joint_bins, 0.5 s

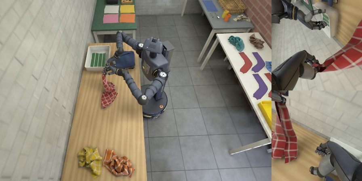R joints 98 72 -86 143 59 -82 99, 440 -221 166, 18 24 -95, 93 -35 8, 51, tips 15 14 124, 21 80 126, 4 80 125, -13 81 122, -28 82 109. L joints 99 32 -86 120 29 -44 -9, 555 -59 306, 97 -15 -21, 15 99 0, 0, tips 16 -48 120, 22 -59 126, 4 -54 124, -12 -51 122, -28 -53 109. Torso joints 588. Base. Camera 660 885 1423, -23 -48 -85, -90 44 -1

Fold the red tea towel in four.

134 83 123 127 141 82 144 136 128 128 128 128 128 128 128 128 128 128 128 128 128 128 128 117 141 119 111 131 157 127 0 128 128 128 128 128 128 128 128 128 128 128 128 128 128 128 128 128 128 128
